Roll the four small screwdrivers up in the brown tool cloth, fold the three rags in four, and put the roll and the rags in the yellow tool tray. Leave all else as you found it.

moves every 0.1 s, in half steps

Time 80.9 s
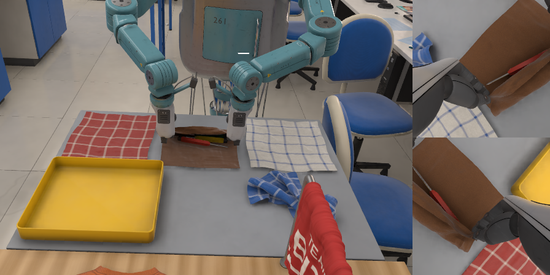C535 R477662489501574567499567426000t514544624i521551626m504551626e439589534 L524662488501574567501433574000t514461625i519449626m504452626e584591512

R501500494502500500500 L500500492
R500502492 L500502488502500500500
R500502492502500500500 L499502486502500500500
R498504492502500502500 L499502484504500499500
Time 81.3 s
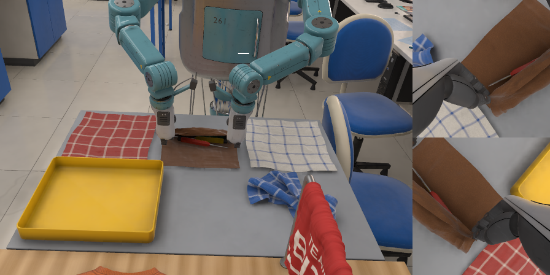C535 R477663487501573568499568427000t514544624i521551626m504551626e441589533 L524662486501573568501432573000t514461625i519449626m504452626e582592512

R500504490504500501500 L499504484
R500504488 L499506484502500500500
R500504488502500500500 L499506484502500500500
R500508492502500500500 L499506486
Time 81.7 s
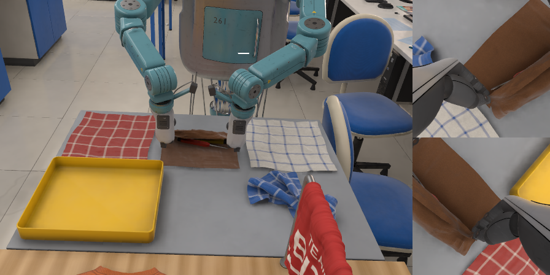C535 R477664485501572570499570428000t514544624i521551626m504551626e445591531 L524664482501572570501430572000t514461625i519449626m504452626e577592513

R500510492502500500500 L500508490502500502500
R500510492 L500510492
R499508494502500500500 L501508494502500500500
R499506496 L499506496
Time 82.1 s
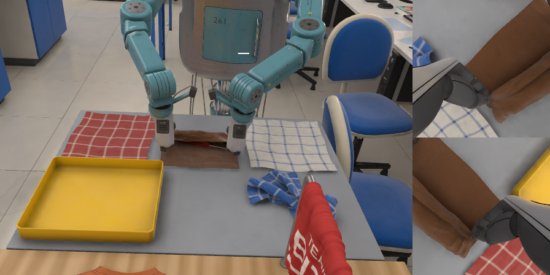C535 R477665484501571571499571429000t514544624i521551626m504551626e449592531 L524665481501571571501429571000t514461625i519449626m504452626e573594514

R500504498 L499506496
R502502498
hold
R500500500
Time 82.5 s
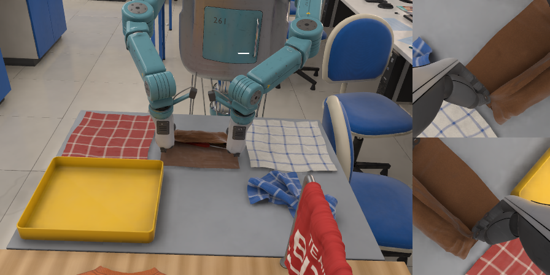C535 R477666483501571571499571429000t514544624i521551626m504551626e451593531 L524666480501571571501429571000t514461625i519449626m504452626e572594514

hold
hold
Rt503517493i498486494m501494497 Lt503480492i501514494m501506496
Rt502504497i499497498m500503499 Lt502492496i502503498m500496498
Rt502490500i501510500m500512500 Lt501506499i502488501m500486500
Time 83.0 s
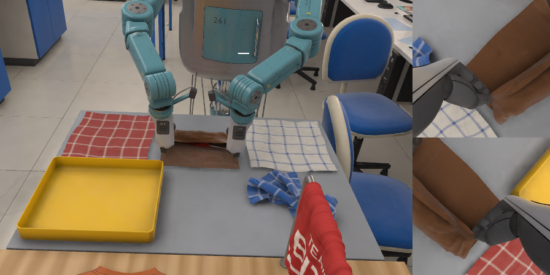C535 R477666483501571571499571429000t513544624i520552626m504552625e451592531 L524666480501571571501429571000t515461625i520449626m504450625e572594514

Rt502484501i501512500m500514500 Lt500512500i501484501m500483501
Rt502483501i501514499m500512500 Lt500514500i500485499m500486500
Rt501491500i500508499m500505500 Lt500508500i500493499m500494500
Rt500497500i500503500 Lt500502500i500499499
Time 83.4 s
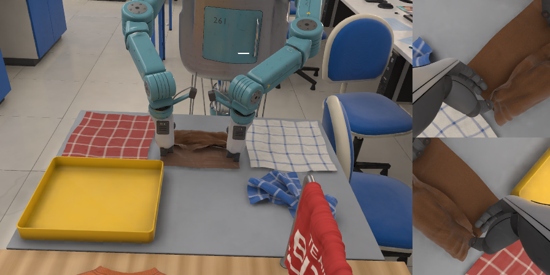C535 R477666483501571571499571429024t515527624i521567625m504566625e451592531 L524666480501571571501429571024t515473624i521434625m504434626e572594514

hold
Rt500501500 L500498500m500501500
R500498500
hold
R500498500 L500498500
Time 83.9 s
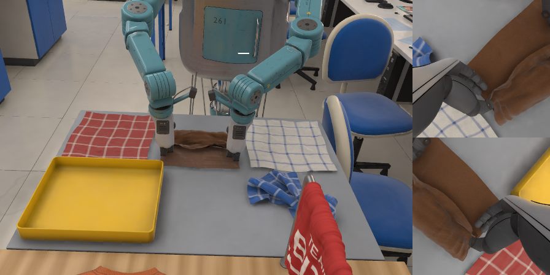C535 R477666483501571571499571429023t515528624i521566626m504566625e450592531 L524666480501571571501429571023t515472624i521434625m504434625e572594514

R500498500
L500498500
R500498500 L500498500
hold
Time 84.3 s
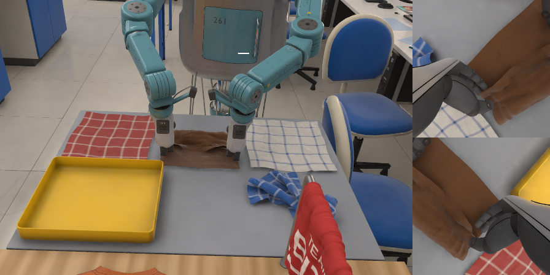C535 R477665483501571571499571429023t515528624i521566626m504566625e450592531 L524665480501571571501429571023t515472624i521434625m504434625e572594514

hold
hold
R498496492496500501500 L501496494496500501500
R497492486490500500500 L502492487490500500500
R499486482486500501500 L503486483486500501500
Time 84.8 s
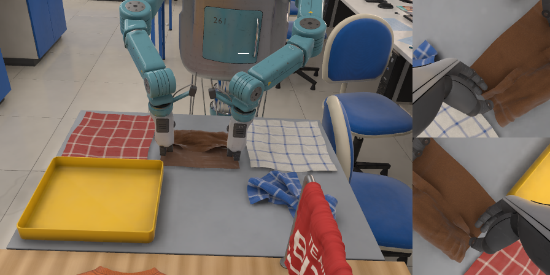C535 R476664481501574567499567426023t515528624i521566626m504566625e449591531 L524664478501574567501433574023t515472624i521434625m504434625e574593514

R498484480482500501500 L504484481482500501500
R499480484480500500500 L505480485480500500500e537476489
R498478492478500500500e449474512 L506478491478500500500e540472488
R498478500476500501500 L507476495478500500500
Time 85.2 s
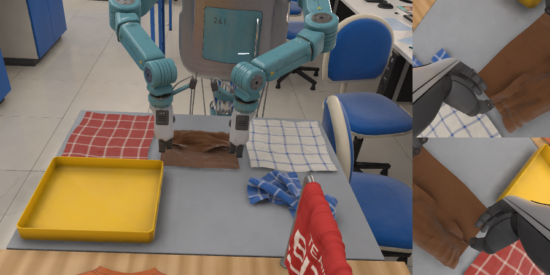C535 R476661478500582557499557418023t515528624i521566626m504566625e441588532 L525661475501582557501443582023t515472624i521434625m504434625e581588512

R501476504476500501500 L510476498480500500500
R503476506478500500500 L512476500480500502500
R503476504478500500500 L513476502480500502500
R505478505477500498500 L515478501482500499500
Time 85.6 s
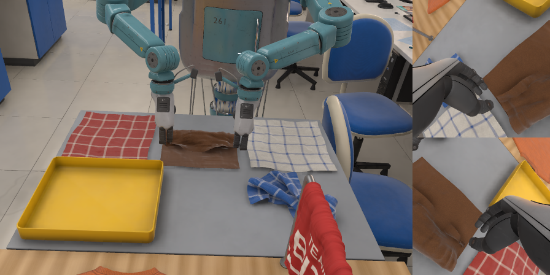C535 R477655478500592539499539408023t515528624i521566626m504566625e432583536 L527655475500591541502459591023t515472624i521434625m504434625e590584511

R507478505480500500500 L515480501484500499500
R505482505484500501500 L513482502488500500500
R505486503488500500500 L511486502490500500500
R503490504492500500500 L509490502492500500500
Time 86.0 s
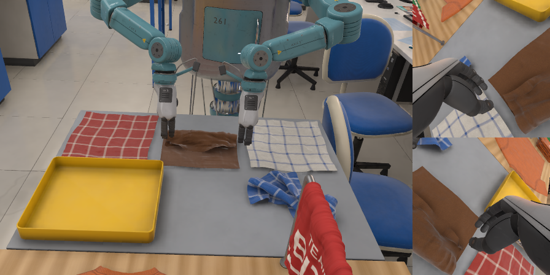C535 R478652479500596528499528404023t515528624i521566626m504566625e427581538 L530652475501595532501468595023t515472624i521434625m504434625e596581511

R502494502494500499500 L506494501
R502496502 L504496499498500500500
hold
hold
hold
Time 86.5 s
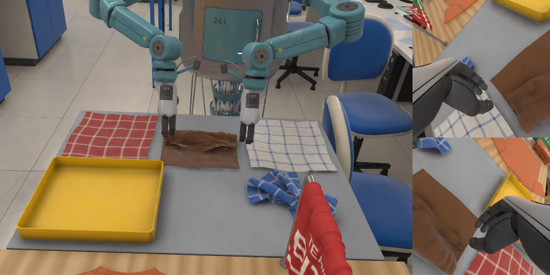C535 R478651479500596526499526404023t515528624i521566626m504566625e426581539 L531651475500595531502469595023t515472624i521434625m504434625e597580511

R509500504496500501500t500494500i500505500m500506500 L507498505498500500500
R518500509492502500500t500488500i500511500m500511500 L518496507496500501500
R527500515490502500500t500484500i500516500m500516500e504496497 L529494511494500499500
R534502520490502500500t500482500i500517500m500517500 L533494512492500500500
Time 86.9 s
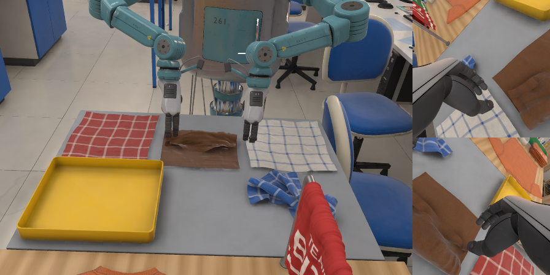C535 R482651481501598522498522402044t515517624i521577626m504577625e426580539 L534650476500596528501472596023t515472624i521434625m504434625e601579511

R541502521488502500500t500482500i500517500m500517500 L538492515490500500500
R541504523488502500500t500486500i500513500m500514500 L542494518490500500500e547486511
R539502521488502500500m500508500 L545494520490500500500
R536502519488502502500 L543496520490500500500
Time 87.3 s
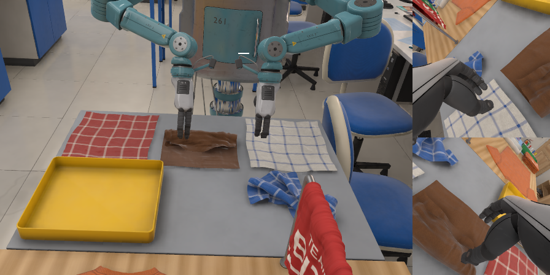C535 R490652485501599513497513401081t515499624i521595626m504595626e428582538 L543649479500598521502479598023t515472624i521434625m504434625e611577514

R532504516488502502500 L543498520490500500500
R529506515490502500500 L543498522490500500500
R525508514492502500500 L541500525490500500500
R523508512492500500500 L539502525490500500500
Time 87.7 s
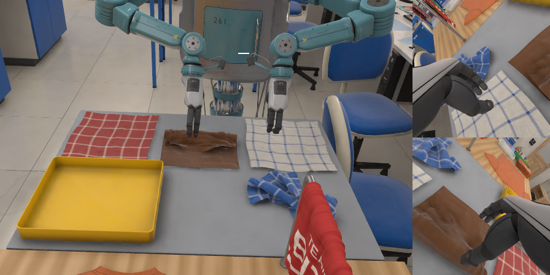C535 R496653488500600505495505400083t515498624i521595626m504596625e431584536 L552649484500599512502488599023t515472624i521434625m504434625e621577518

R523514512492500502500 L539504525492500500500
R520518510492502502500 L539504525492500500500
R516518507494502499500e515512493 L537506525492500500500e535500524
R514520508496500499500 L533508524492500500500e533502522
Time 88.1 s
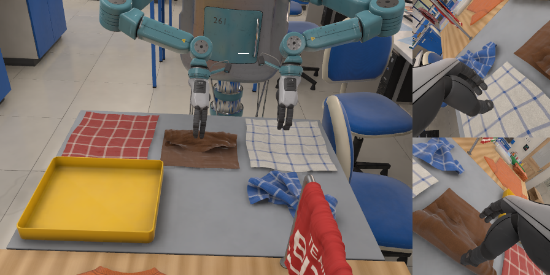C535 R501656490500600499494499400083t515498624i521595626m504596625e434587535 L560650489500600506502494600023t515472624i521434625m504434625e630578523

R509518506496500501500 L528508519492500502500e524504520
R507516503 L523508516494500501500e519504517
R504512501498500500500 L517504513496500499500e514506511
R502508502 L510504510e512504508
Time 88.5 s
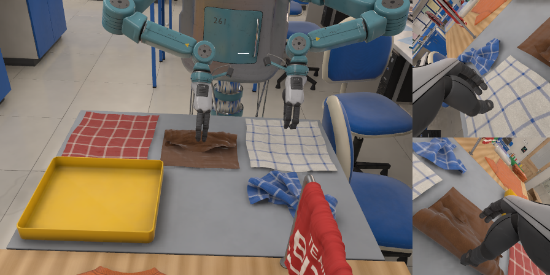C535 R502659491500600497494497400083t515498624i521595626m504596625e436590535 L565651493500600501502499600023t515472624i521434625m504434625e635579527

hold
hold
L500500500
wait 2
R500506498
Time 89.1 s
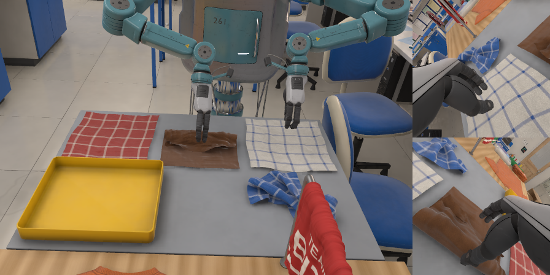C535 R502660491500600497494497400083t515498624i521595626m504596625e436590535 L566651493500600501501499600023t515472624i521434625m504434625e635579528

R500512498
R500520500502500500500
R500524500
R500526498502500500500
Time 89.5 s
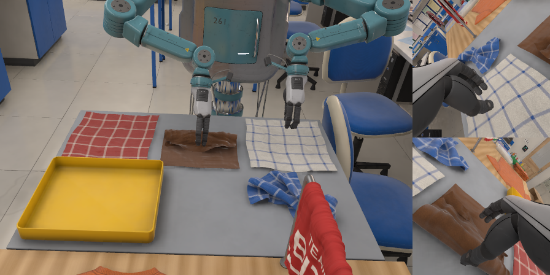C535 R502664491500600498494498400083t515498624i521595626m504596625e436592535 L566651493500600501501499600023t515472624i521434625m504434625e635579528

R500526498502500500500
R502522500502500500500
R502518500502500500500
R500514500502500500500
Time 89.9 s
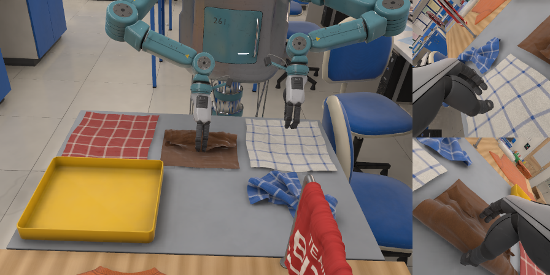C535 R502669491500600500494500400083t515498624i521595626m504596625e438595536 L566651493500600501501499600023t515472624i521434625m504434625e635579528

R500510500
hold
hold
hold
R498500502t500505500i500497500m500495500
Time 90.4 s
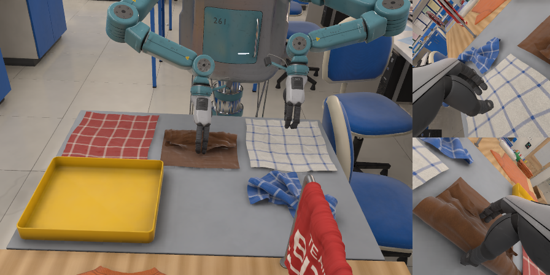C535 R502670491500600500494500400082t515498624i521595626m504596625e438596536 L566651493500600501501499600023t515472624i521434625m504434625e635579528

R499500504
R499500506t500505500i500497500m500495500
R501500506t500505500i500497500m500495500
R501500506t500505500i500497500m500495500
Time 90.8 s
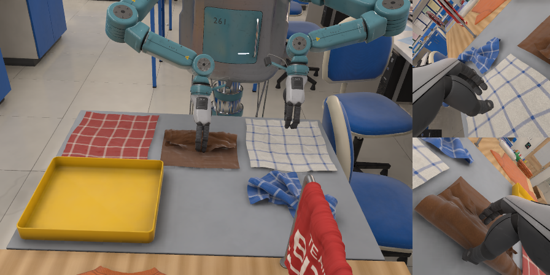C535 R502670492500600500494500400070t515505624i521591626m504588625e437596536 L566651493500600501501499600023t515472624i521434625m504434625e635579528

R501500506t500505500i500497500m500495500
R501500506t500504500i500497500m500495500e502494498
R501500506t500504500i500497500m500495500
R501500506t500504500i500497500m500495500
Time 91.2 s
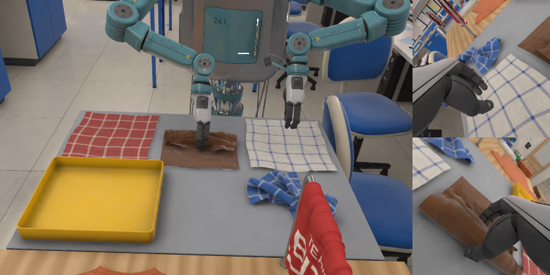C535 R503670493500600500494500400061t515509624i521588626m504583626e438595536 L566651493500600501501499600023t515472624i521434625m504434625e635579528

R499500504t500504500i500497500m500495500
R499500504t500504500i500496500m500495500
R501500504t500504500m500495500
R501500504t500504500i500496500m500494500
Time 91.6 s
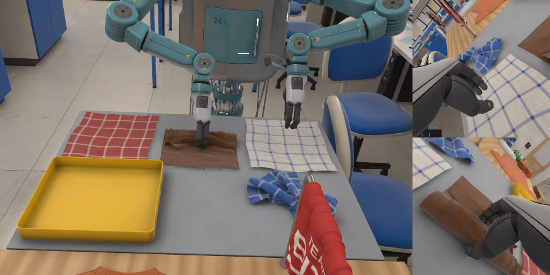C535 R503670494500600500494500400053t515513624i521583626m504578626e437596536 L566651493500600501501499600023t515472624i521434625m504434625e635579528

R501500504t500504500i500496500
Ri500496500m500494499
Ri500495500m500499499
Rt500505500i500495500
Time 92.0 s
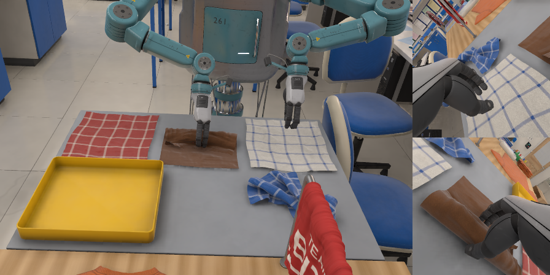C535 R503670494500600500494500400049t516514625i521578626m504577626e437596536 L566651493500600501501499600023t515472624i521434625m504434625e635579528

Ri500494500
hold
Rt500501500i500496500
Rt500506499i500495499m500498500
Rt500511498i500492498m500496499
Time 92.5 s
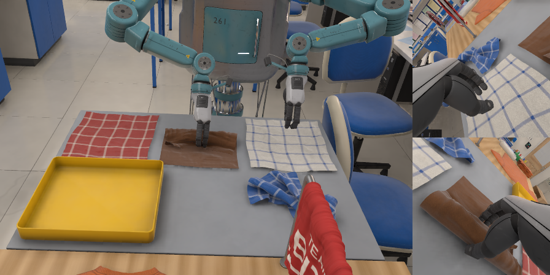C535 R503670494500600500494500400048t515513625i521577626m504576625e437596536 L566651493500600501501499600023t515472624i521434625m504434625e635579528

Rt501516498i500489498m500495499
hold
hold
hold
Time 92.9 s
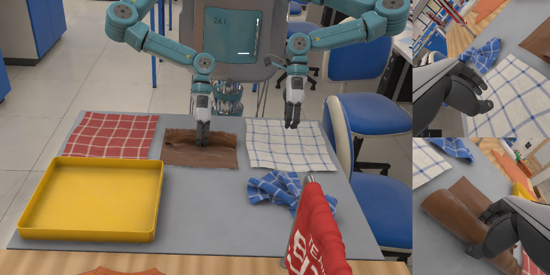C535 R503670494500600500494500400047t515514624i522577626m504576625e437596536 L566651493500600501501499600023t515472624i521434625m504434625e635579528

hold
hold
hold
hold
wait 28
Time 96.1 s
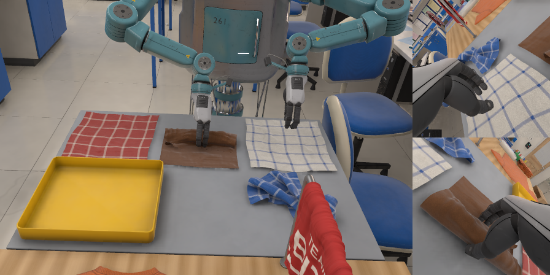C535 R503670494500600500494500400047t515514624i522577626m504576625e437596536 L566651493500600501501499600023t515472624i521434625m504434625e635579528

R500498500504500499500 L500500502498500502500t500501500i500499500m500498500
R500498500508500500500 L499498506496500503500t500507500i500493500m500493500
R500496500512500500500 L496498509496500503500t500512500i500488500m500488500
R500494502514500499500 L492498512496500503500t500516500i500484500m500484500
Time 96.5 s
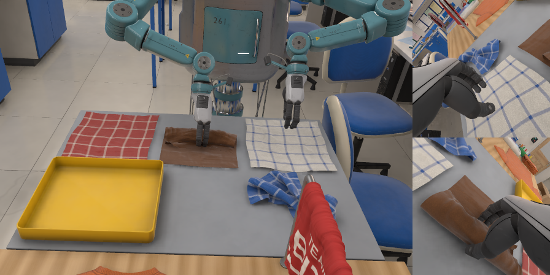C535 R503669495500600507494507400048t515514624i522577626m504576625e437595536 L565651494499600498501502600040t515481624i521425625m504425626e636579528

R500494502516500499500 L489498514494502503500t500518500i500483500m500483500
R503494504518500499500 L487496515493502503500t500514500i500487500m500487500
R502494502520500498500t501515498i499490498m500495499 L485496515493502505500
R500492502520500498500 L483496516491502506500
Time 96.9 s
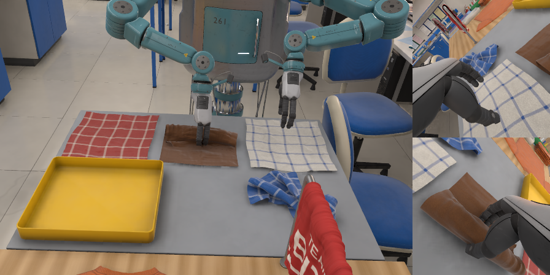C535 R503668496501598521494521402046t515515625i521575625m504575625e438593535 L562650497495600493503507600071t515496625i521410625m504410626e635581528

R500492500520500498500 L479496516491502506500
R500494500520500498500 L475496517491502506500
R500494500520500498500e509488492 L468494516489502508500
R500494502520500498500 L465494519489502508500
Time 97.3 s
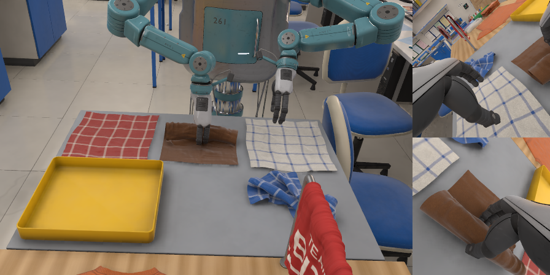C535 R503667497502594533494534406046t515515625i521575625m504575625e440591534 L557649500491599487504514599073t515497624i521410625m504410626e633584526

R500494500520500498500 L463494517489502508500e472516483
R500494500520500498500 L462496515489504508500e466516484
R498496500518500501500 L464498515487504507500e468518484
R500496502518500501500 L467498517487504507500
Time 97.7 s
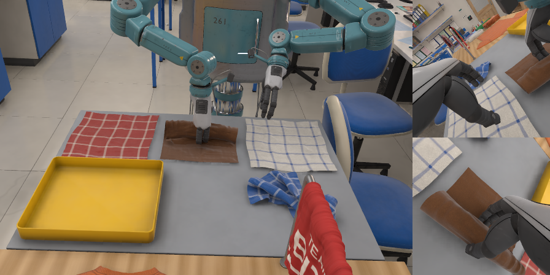C535 R503665497503588548494548413046t515515625i521575625m504575625e442590532 L548648504484596477505524597073t515497624i521410625m504410626e626588523

R500496500520500498500 L466498515489504508500
R500498500520500498500 L466498513489504508500
R500498500520500498500 L466498513489504508500
R500498500520500498500 L468500512489504508500
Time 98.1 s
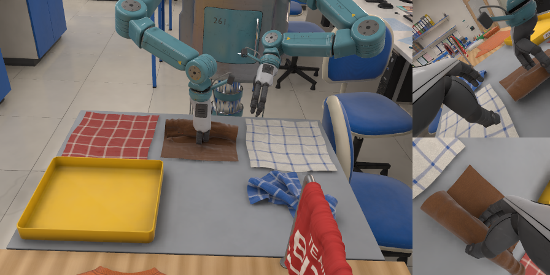C535 R503665498504579561495561421046t515515625i521575625m504575625e446591531 L540647506478593470506532595073t515497624i521410625m504410626e620594521

R500498500520500498500 L467500510489502506500e466520490
R500498500518500499500 L463500511491502506500e459518489
R498498500518500499500 L463500509493502505500e460518491
R500500500520500500500 L465502507493502505500e462518493
